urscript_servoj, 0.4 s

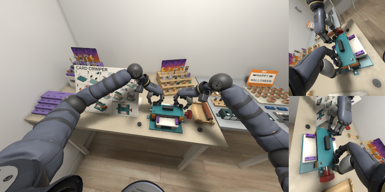R joints 60 34 -47 101 73 -81 -7, 542 -90 115, 0 -1 -100, 48 87 -1, 30, tips 16 24 124, 24 68 126, 7 69 125, -10 40 61, -22 40 54. L joints 68 34 -58 99 83 -75 -15, 530 59 114, 0 1 -100, -30 95 1, 26, tips 14 -26 124, 24 -68 125, 6 -66 124, -10 -41 57, -22 -41 51. Torso joints 653. Base. Camera 131 21 521, 72 18 -67, 25 -97 0
servoj([1.0537, 0.5936, -0.8279, 1.7685, 1.2779, -1.4162, -0.1307]) # right
rq_move(176) # right
set_thumb([0.016, 0.024, 0.124]) # right
set_index([0.024, 0.068, 0.126]) # right
set_middle([0.007, 0.069, 0.125]) # right
set_ring([-0.010, 0.040, 0.061]) # right
set_little([-0.022, 0.040, 0.054]) # right
servoj([1.1807, 0.5929, -1.0137, 1.7231, 1.4532, -1.3144, -0.2676]) # left
rq_move(185) # left
set_thumb([0.014, -0.026, 0.124]) # left
set_index([0.024, -0.068, 0.125]) # left
set_middle([0.006, -0.066, 0.124]) # left
set_ring([-0.010, -0.041, 0.057]) # left
set_little([-0.022, -0.041, 0.051]) # left
set_torso([0.653])
set_base([0.000, 0.000, 0.0000])

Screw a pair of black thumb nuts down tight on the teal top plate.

servoj([1.1845, 0.4266, -0.8669, 1.3346, 1.6852, -1.7311, -1.1177]) # right
rq_move(200) # right
set_thumb([0.015, 0.030, 0.124]) # right
set_index([0.024, 0.066, 0.125]) # right
set_middle([0.007, 0.064, 0.125]) # right
set_ring([-0.010, 0.040, 0.066]) # right
set_little([-0.021, 0.039, 0.060]) # right
servoj([1.0617, 0.4975, -0.9405, 1.9851, 0.7765, -1.6260, 0.7749]) # left
rq_move(200) # left
set_thumb([0.015, -0.030, 0.124]) # left
set_index([0.023, -0.065, 0.125]) # left
set_middle([0.007, -0.064, 0.125]) # left
set_ring([-0.010, -0.041, 0.066]) # left
set_little([-0.021, -0.039, 0.060]) # left
set_base([0.000, 0.000, 0.0003])
